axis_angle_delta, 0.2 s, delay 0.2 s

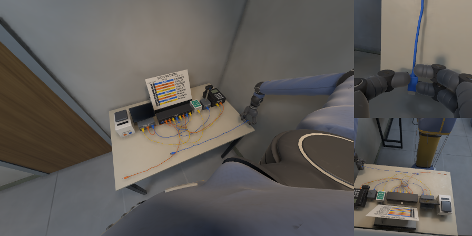R 469 -870 51, -14 -5 -99, 99 8 -14, 6, tips 0 -16 158, 15 10 160, -15 16 160. Base. Camera 123 -41 937, 57 -23 -79, -38 -92 -1

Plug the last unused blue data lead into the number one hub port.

position: 0.6 2.1 1.4; rotation: 0.03 0.05 1.00 3.0; gripper: 0.0; thumb: 0.0 1.6 -1.0; index: 0.0 -1.3 -0.8; middle: 0.0 -1.4 -0.8
base: 0.0 0.0 0.0
